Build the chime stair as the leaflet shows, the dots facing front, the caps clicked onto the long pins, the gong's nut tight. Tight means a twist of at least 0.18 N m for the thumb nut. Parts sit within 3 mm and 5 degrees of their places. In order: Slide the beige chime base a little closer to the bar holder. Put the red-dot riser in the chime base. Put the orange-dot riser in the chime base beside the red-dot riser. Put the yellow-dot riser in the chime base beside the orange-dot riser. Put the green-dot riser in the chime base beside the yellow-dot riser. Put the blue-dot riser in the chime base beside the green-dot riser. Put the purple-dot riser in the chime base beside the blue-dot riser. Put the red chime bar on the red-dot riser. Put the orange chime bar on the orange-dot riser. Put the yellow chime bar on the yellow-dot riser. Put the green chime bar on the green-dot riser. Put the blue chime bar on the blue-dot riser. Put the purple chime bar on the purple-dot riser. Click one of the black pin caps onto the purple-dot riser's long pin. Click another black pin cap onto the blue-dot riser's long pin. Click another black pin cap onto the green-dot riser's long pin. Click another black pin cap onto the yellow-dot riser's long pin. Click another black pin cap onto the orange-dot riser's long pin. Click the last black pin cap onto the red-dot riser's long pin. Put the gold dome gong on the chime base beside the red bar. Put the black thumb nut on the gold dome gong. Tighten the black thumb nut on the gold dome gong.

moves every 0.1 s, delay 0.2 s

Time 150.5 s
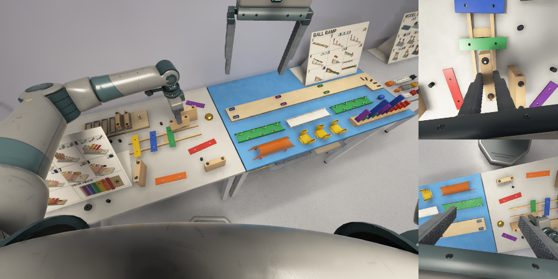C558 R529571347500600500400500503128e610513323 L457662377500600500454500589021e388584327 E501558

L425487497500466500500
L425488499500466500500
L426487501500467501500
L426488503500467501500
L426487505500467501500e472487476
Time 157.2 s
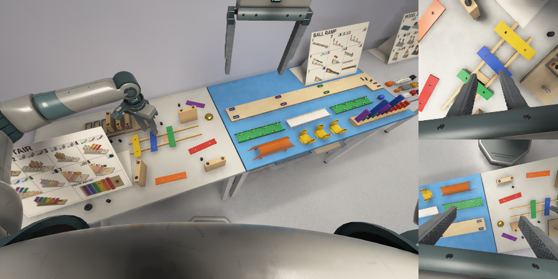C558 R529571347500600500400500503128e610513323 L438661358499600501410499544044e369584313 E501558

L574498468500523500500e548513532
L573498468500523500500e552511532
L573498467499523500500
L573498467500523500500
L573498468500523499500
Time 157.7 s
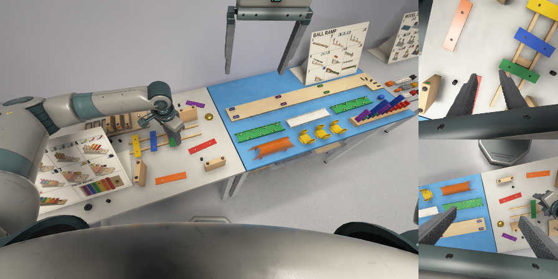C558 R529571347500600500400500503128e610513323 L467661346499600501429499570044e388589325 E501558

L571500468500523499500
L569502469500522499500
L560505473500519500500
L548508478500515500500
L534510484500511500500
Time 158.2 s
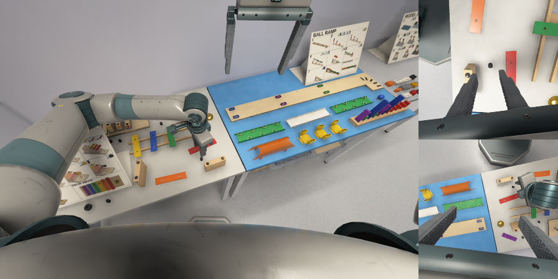C558 R529571347500600500400500503128e610513323 L495661333500600501454499589044e413594333 E501558

L520510490
L510508494
L503504497500501499500
hold
hold
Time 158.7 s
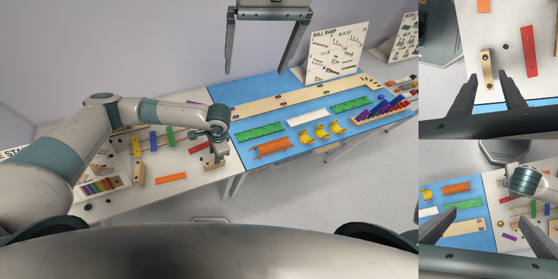C558 R529571347500600500400500503128e610513323 L506665328499600501465499594044e422597334 E501558

hold
hold
hold
L498500499
hold
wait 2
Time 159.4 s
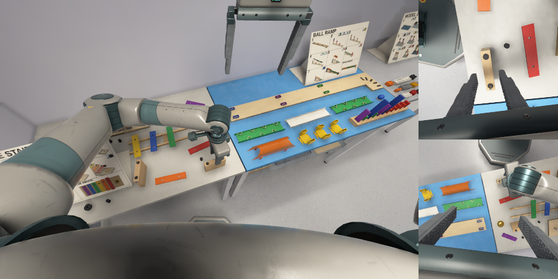C558 R529571347500600500400500503128e610513323 L506665328500600500465499594044e422597334 E501558

hold
L500507499
L500516499
L500524499
L500526499e500510495
L500522499
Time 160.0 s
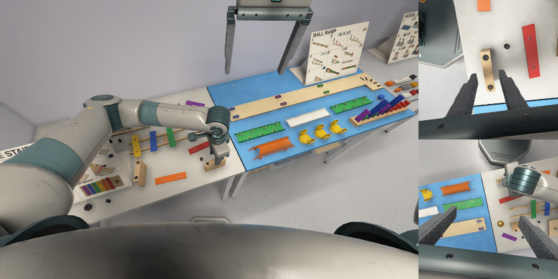C558 R529571347500600500400500503128e610513323 L506668328500600500465499594044e422599333 E501558

L500515499
L500508499
hold
hold
L499500499500500500460
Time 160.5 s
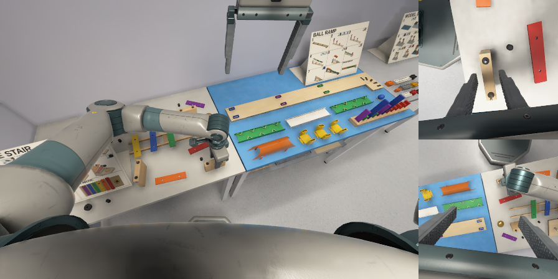C558 R529571347500600500400500503128e610513323 L506675328500600500465500594044e422601332 E501558

L499499499500500500460
L499499499500500500467
hold
hold
hold
L494489501500499500500
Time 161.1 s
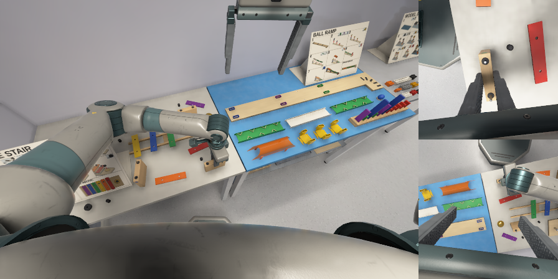C558 R529571347500600500400500503128e610513323 L506676328500600500465500594021e422602332 E501558

L487478504500497500500
L470471511500491500500
L452470517500486500500
L437474522499482500500
L428477525500480500500
L424481527500478500500
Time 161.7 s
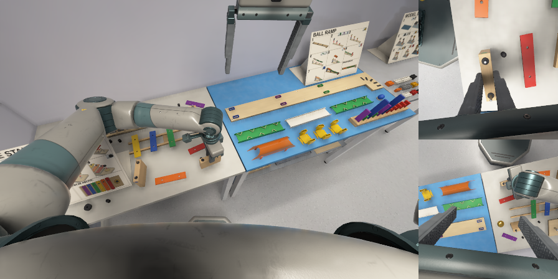C558 R529571347500600500400500503128e610513323 L496667332500600500456500590021e408596331 E501558

L423483527500477500500e432477476
L422484528500477501500e436475474
L423484528500477501500
L423484528500478501500
L423484528500478500500
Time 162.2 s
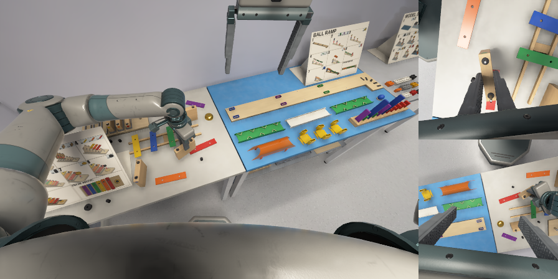C558 R529571347500600500400500503128e610513323 L466660343500600500431500573021e382587322 E501558

L423484528500477500500
L423484527501477501500
L423484528501477501500
L423484527501478501500e468477473
L423483528500478501500
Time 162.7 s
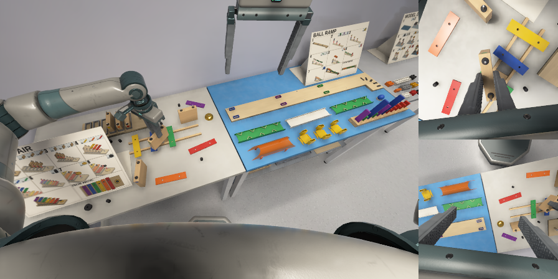C558 R529571347500600500400500503128e610513323 L436655355500600500412500548021e363579309 E501558

L423483528500477501500
L424483527500477500500
L424484527501477500500
L424484527501478501500
L424484527501478501500
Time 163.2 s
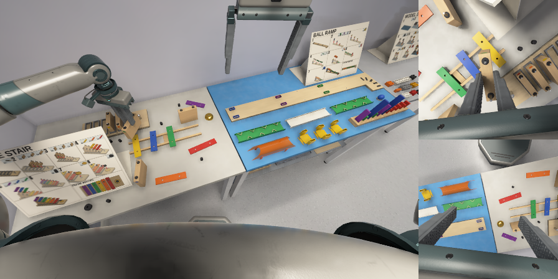C558 R529571347500600500400500503128e610513323 L405649367500600499402500518021e353571299 E501558

L423486528501477501500
L424490527501477501500e500492503
L428501526501478501500
L434514524500480501500
L450533518500485501500
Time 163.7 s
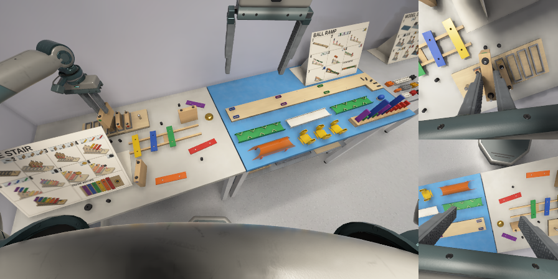C558 R529571347500600500400500503128e611513323 L375644379501600499401500487021e351568297 E501558

L466548512501490502500
L482553506501495502500
L493548502
L499535500
L501522499
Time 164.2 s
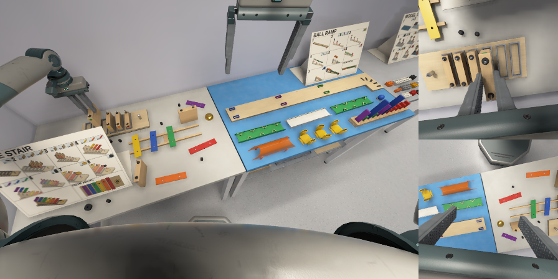C558 R529571347500600500400500503128e611513323 L357659385500600499405500470021e356575302 E501558

L501511498
L502504499
hold
hold
hold
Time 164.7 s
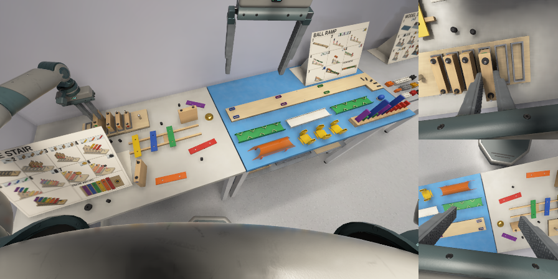C558 R529571347500600500400500503128e611513323 L357667385499600500405499470021e357578302 E501558

hold
hold
L502497498
L503497498
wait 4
L501499499500499500500
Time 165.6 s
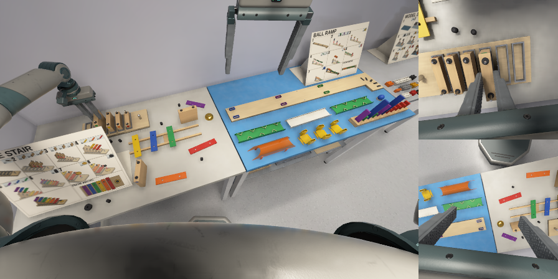C558 R529571347500600500400500503128e611513323 L358667385499600500405499470021e357578302 E501558

L501501500
L501503500
L501505499
L501505499
L501506498
L501506499
L501505499
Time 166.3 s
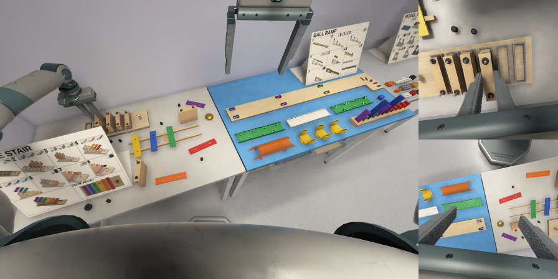C558 R529571347500600500400500503128e611513323 L358669385500600500405499469021e358579303 E501558

L501504499
hold
hold
L501499499
hold
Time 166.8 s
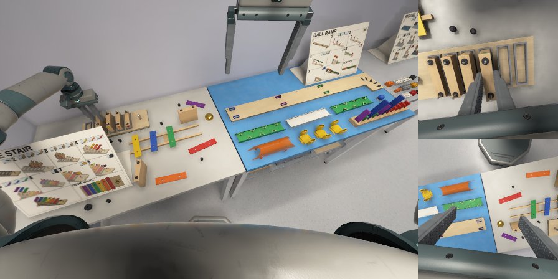C558 R529571347500600500400500503128e611513323 L358672385499600500405499469021e359580303 E501558

hold
L501499499500500500514
L501499499500500500509
hold
hold
L502496498e501496504
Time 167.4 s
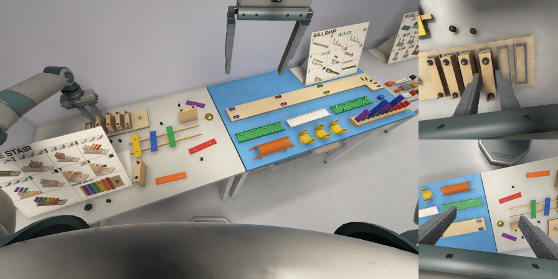C558 R529571347500600500400500503128e611513323 L358672386500600500405499469030e359580303 E501558

L502484498
L505469499
L517457498500501500500
L534453498
L555457494500503500500
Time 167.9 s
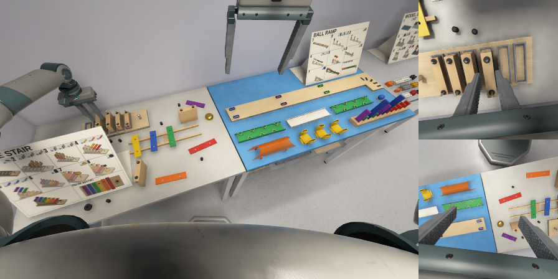C558 R529571347500600500400500503128e611513323 L359665385500600500405499469030e357576302 E501558

L570465491500504500514
L580476484500505500500e503495506
L583484478500505500500
L583490468499505499500
L580494458499505499500
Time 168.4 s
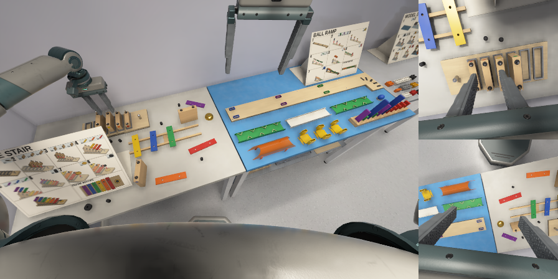C558 R529571347500600500400500503128e610513323 L385652382499600501403499474044e355572302 E501558

L573496447499506499500
L565496438499506499500
L555496429499506499500
L545497422499505499500e490502484
L535500416499505499500e486500479
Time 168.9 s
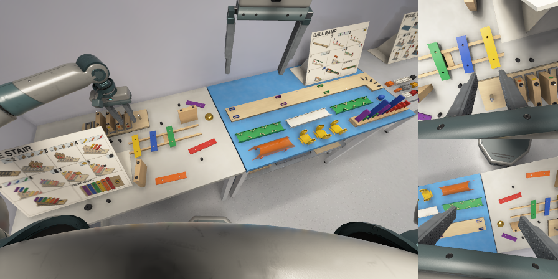C558 R529571347500600500400500503128e610513323 L413650362499600501402499481044e354574300 E501558

L525503413499505499500
L517511414499505499500
L510517420499504499500
L506524435498503499500
L503527453
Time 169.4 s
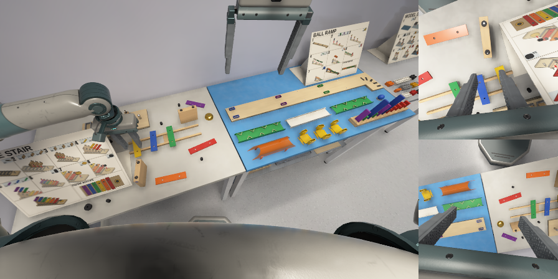C558 R529571347500600500400500503128e610513323 L422652329499600501401499488044e348575290 E501558

L502523472499502500500
L501517485
L501509494
L501504497
hold
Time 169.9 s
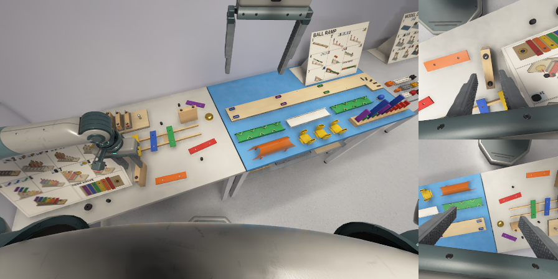C558 R529571347500600500400500503128e610513323 L423661317499600500400499490044e346579284 E501558

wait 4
L500500500
hold
hold
hold
L501507499
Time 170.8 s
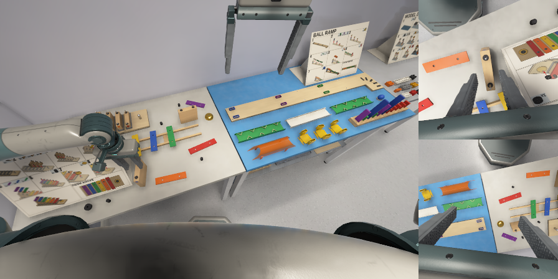C558 R529571347500600500400500503128e610513323 L423662317499600500400499490044e346579284 E501558

L501515498500499499500
L501523498
L501526498
L501522499
L501516499
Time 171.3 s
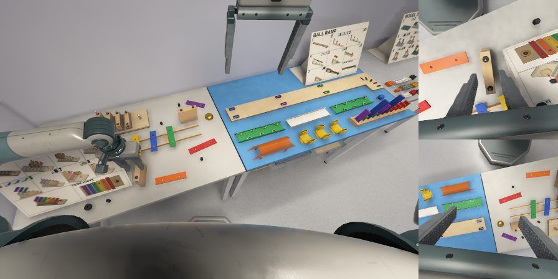C558 R529571347500600500400500503128e610513323 L423668317500600500401500490044e347581284 E501558

hold
hold
hold
L501499499500500500460
L501499499500500500460
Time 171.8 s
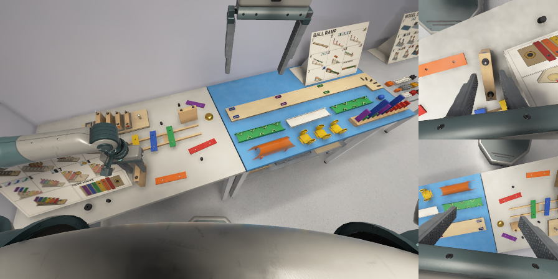C558 R529571347500600500400500503128e610513323 L423672317500600500401500490044e347583284 E501558

L501499499500500500470
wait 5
L501485499
L500469501e496483504
L499450509
L498440521500499500500
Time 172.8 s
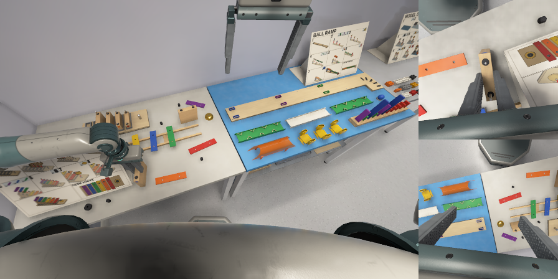C558 R529571347500600500400500503128e610513323 L423670317500600500401500490021e347582284 E501558

L495440540500498500500
L491447557500497501500
L485458571500497501500
L479467578500496500500
L471475580501496500500
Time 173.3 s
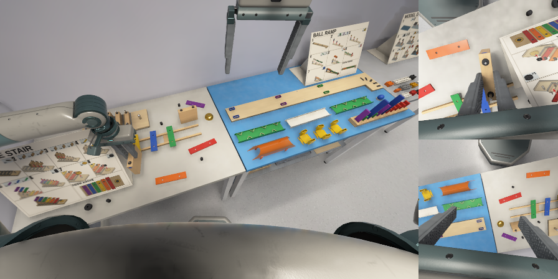C558 R529571347500600500400500503128e610513324 L421649331500600500401500487021e347573290 E501558

L463480577501495500500e511490522
L453482572501495501500e510489520
L444483566501495501500
L435484558501495501500
L428485549502494501500
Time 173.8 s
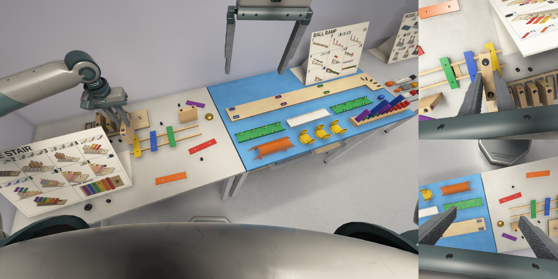C558 R529571347500600500400500503128e610513323 L407640361501600498402500481021e352568298 E501558

L421486539502494501500
L416488529501495502500
L413494520501495502500
L412501512501495502500e497495496
L419516505e498500497
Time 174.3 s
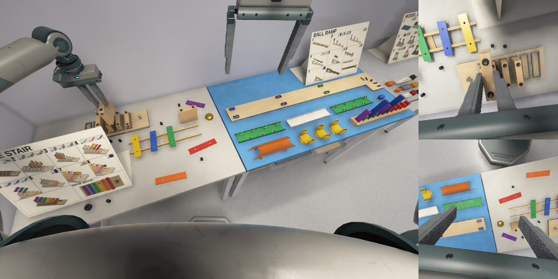C558 R529571347500600500400500503128e611513323 L378635380501600499403501474021e351565299 E501558

L429530500501497502500e501507500
L450547498e505516503
L469558497e509523506
L486560497e511525508
L494552497
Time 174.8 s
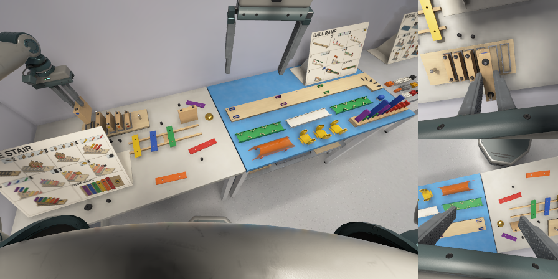C558 R529571347500600500400500503128e611513323 L350645383501600499405501470021e352568298 E501558

L498538497
L500523497
L500511497500499500500
L501504498
hold
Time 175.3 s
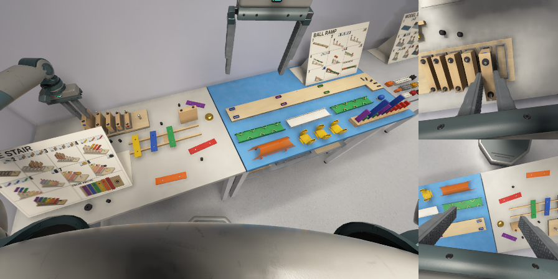C558 R529571347500600500400500503128e611513323 L348663382499600500405499470021e354575299 E501558

L501499499
hold
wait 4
L502497498
hold
hold
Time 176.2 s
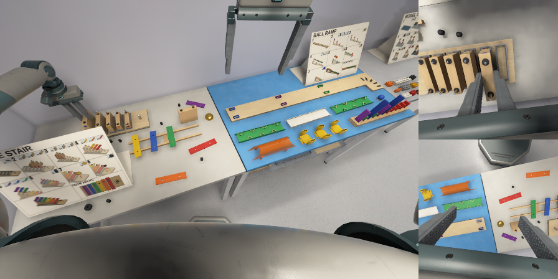C558 R529571347500600500400500503128e611513323 L347664382500600500405500469021e354575299 E501558

hold
L501498499
L502499499
L502501500
L502503499
L502505499
L502505499
L501506499
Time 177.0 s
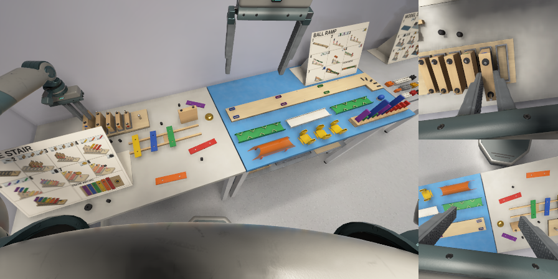C558 R529571347500600500400500503128e611513323 L348665382500600499405500469021e355576300 E501558

L501506499
L501505499
L501503499
L501501499
hold
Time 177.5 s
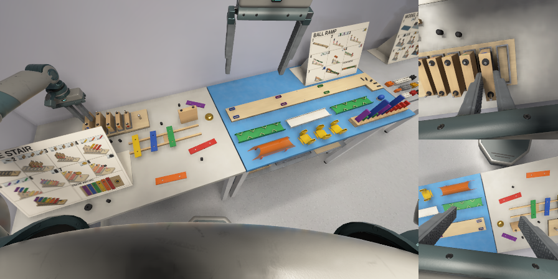C558 R529571347500600500400500503128e611513323 L348668382500600499405500469021e356577300 E501558

hold
L501499499500500500515
L501499499500500500509
hold
hold
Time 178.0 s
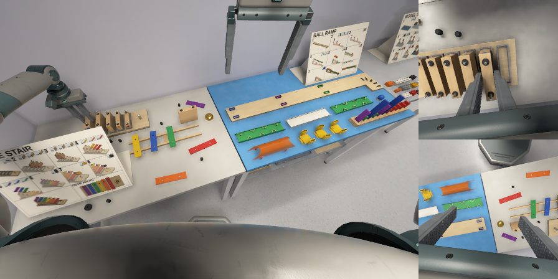C558 R529571347500600500400500503128e611513323 L348668382500600500405500469032e356577300 E501558

hold
L502491498
L503480498
L512472500500504500500
L527470503500510500500
L545476505500516500500
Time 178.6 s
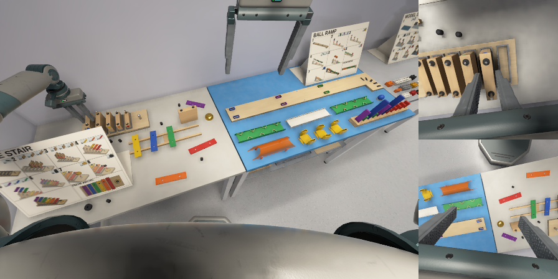C558 R529571347500600500400500503128e611513323 L348665382500600500405500469030e354575299 E501558

L560483508500521500514e507495511
L570490509500525500500
L575494510500527500500
L577497510500527500500
L577498510500527500500
